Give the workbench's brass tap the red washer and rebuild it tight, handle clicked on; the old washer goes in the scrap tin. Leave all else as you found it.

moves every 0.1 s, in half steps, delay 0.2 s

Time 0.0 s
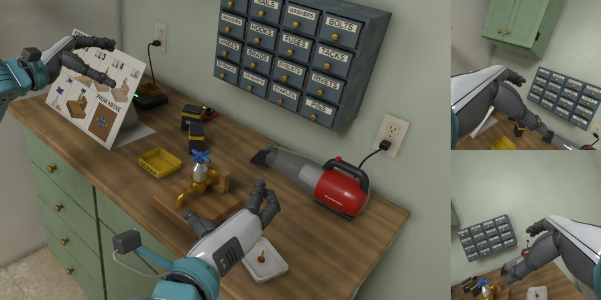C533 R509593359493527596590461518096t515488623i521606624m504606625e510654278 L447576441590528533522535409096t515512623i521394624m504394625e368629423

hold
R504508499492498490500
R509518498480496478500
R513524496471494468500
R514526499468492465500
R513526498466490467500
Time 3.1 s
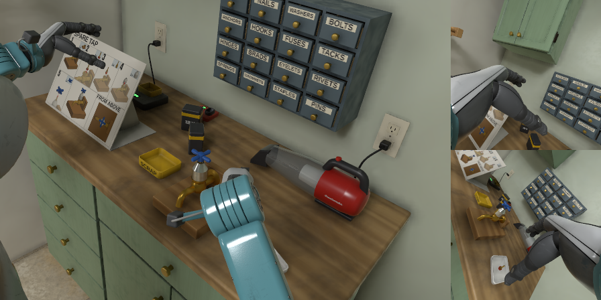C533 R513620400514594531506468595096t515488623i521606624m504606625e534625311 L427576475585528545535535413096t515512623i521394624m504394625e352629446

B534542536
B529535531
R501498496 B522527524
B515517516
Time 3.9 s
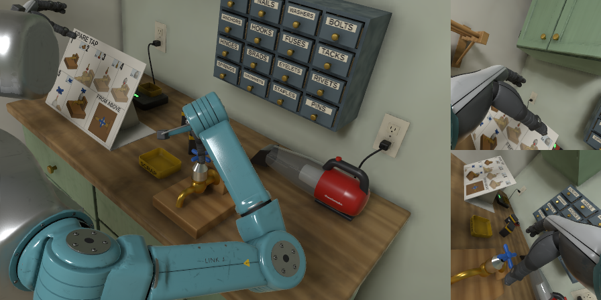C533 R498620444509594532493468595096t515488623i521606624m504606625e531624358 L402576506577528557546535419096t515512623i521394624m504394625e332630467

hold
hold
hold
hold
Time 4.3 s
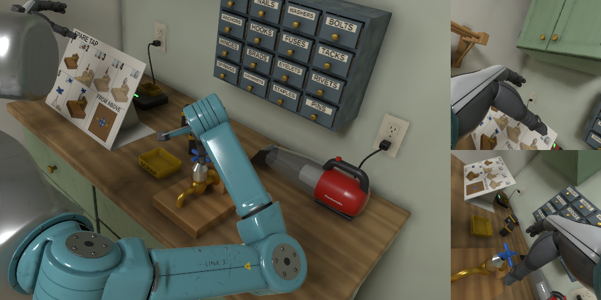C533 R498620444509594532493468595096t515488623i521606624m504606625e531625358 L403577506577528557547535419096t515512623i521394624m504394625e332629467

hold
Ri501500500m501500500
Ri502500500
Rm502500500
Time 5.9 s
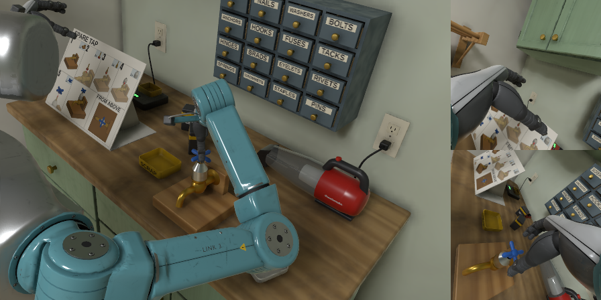C533 R498627448501600505494495600068t515503625i524585626m506588625e527620369 L403576506577528557547535419096t515512623i521394624m504394625e332629467

R502530502496500501500t500509499i500491500m500492500
R502518500t500510500i500490500m500495500
Rt500511500i500495500m500495500
Rt500504500i500497500m500495500
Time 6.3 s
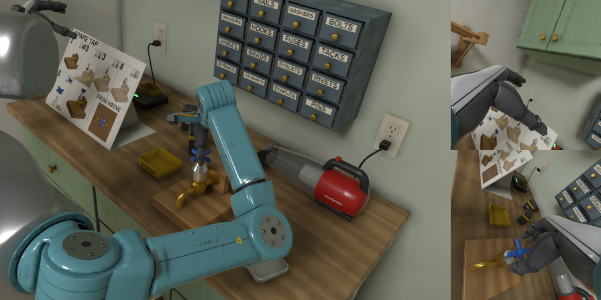C533 R498632449500600500494500600051t515512624i524576626m506579625e526622369 L403576506577528557547535419096t515512623i521394624m504394625e332629467

Rt500503500
R500500500t500503500i500494500m500495500
Rt500504500i500494500m500495500
Rt500505500i500494500m500495500
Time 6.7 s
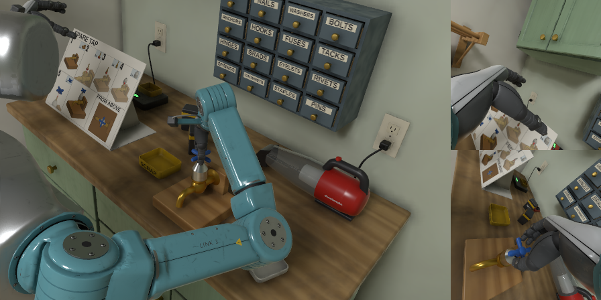C533 R498633449500600500494500600041t515517624i524572626m506574625e527622369 L403576506577528557547535419096t515512623i521394624m504394625e332629467

Rt500505500i500494500m500495500
Rt500505500i500498500m500495500
Rt500505500m500495500
Rt500505500m500495500
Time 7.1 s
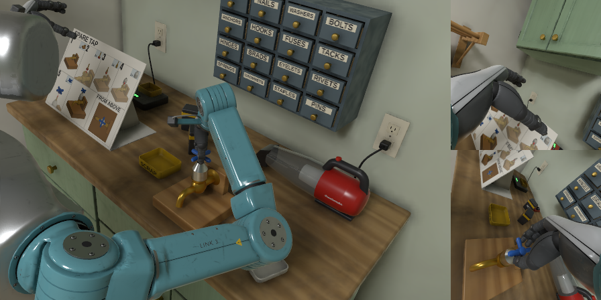C533 R498633449500600500494500600030t515522625i524567626m506568625e527622369 L403576506577528557547535419096t515512623i521394624m504394625e332629467

Rt500501499i500497499m500499499
Rt501511498i499491498m500495498
Rt502521493i498486496m500490495
Rt503528490i498484495m500487494
hold
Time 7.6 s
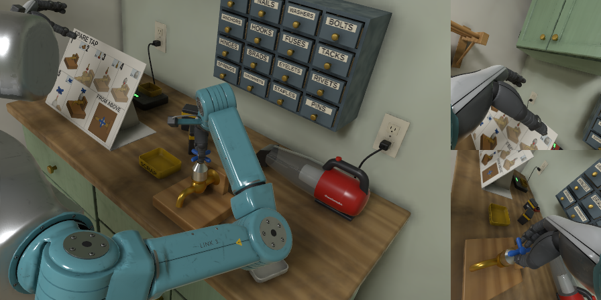C533 R498633449500600500494500600022t515527624i523564625m507565625e526622369 L403576506577528557547535419096t515512623i521394624m504394625e332629467

Rt502526491i499486496m499487495
hold
Rm498487495
Rt502525491
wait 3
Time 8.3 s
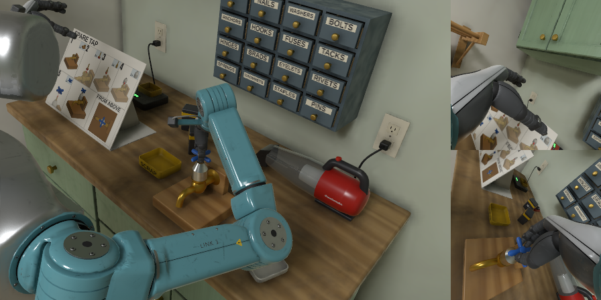C533 R498633449500600500494500600020t515528624i523563625m507564625e527622369 L403576506577528557547535419096t515512623i521394624m504394625e332629467

R498494500
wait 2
R498488500
R498484500
R500490500
R500492500
hold
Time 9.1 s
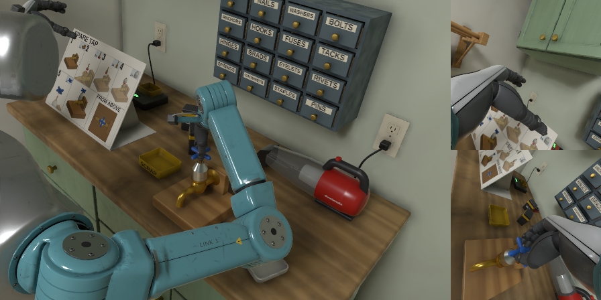C533 R498631449500600500494500600020t515528624i523562625m507564625e526621370 L402576506577528557547535419096t515512623i521394624m504394625e332629467

R498498498
hold
hold
hold
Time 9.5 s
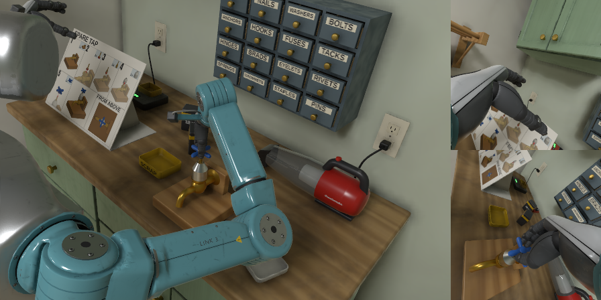C533 R498630449500600500494500600020t515528624i523562625m507564625e526621370 L403576506577528557547535419096t515512623i521394624m504394625e332629467

hold
R502502500
R502504500
hold
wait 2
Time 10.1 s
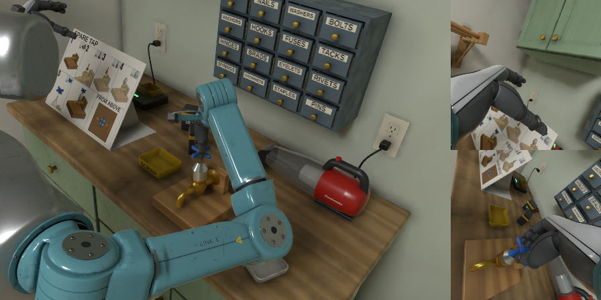C533 R498631449500600500494500600020t515528624i523562625m507564625e527621370 L403576506577528557547535419096t515512623i521394624m504394625e332629467

R518472491500510500500t504524492i499488496m499488495
R539452479500522500500t503522493i499490496m499490496
R564466463500538500500t503520494
R582500452500550500500t502518495i499491497m499491497
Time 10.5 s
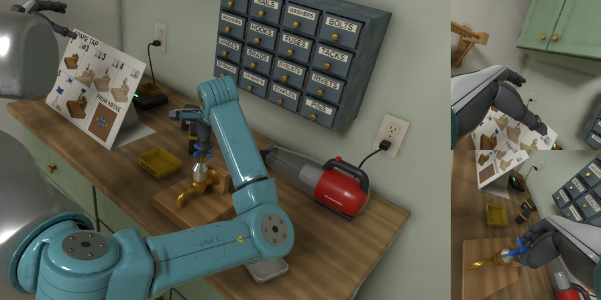C533 R502626447500600500502500600020t516528624i524562625m507564625e528618369 L402576506577528557547535419096t515512623i521394624m504394625e332629467

R587530449500554500500i499492498m499492497
R585546451500554500500t502517495
R582552454500554500500
R582554454498554500500t502516495m499493497
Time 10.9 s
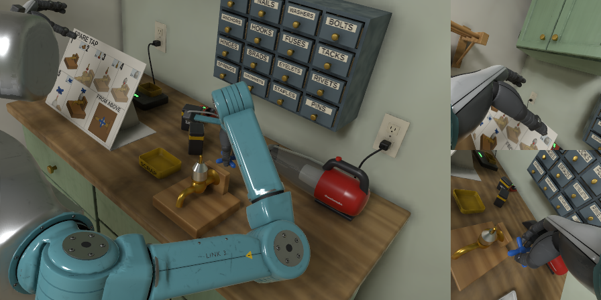C533 R519630437500600500539500592020t516528624i523563625m507563625e533621357 L403576506577528557546535419096t515512623i521394624m504394625e332630467

R582556454498554500500
R582556454500554500500i500492497
R580554452500554498500t501516496i500493498e505514452
R580554452500554498500e504510458
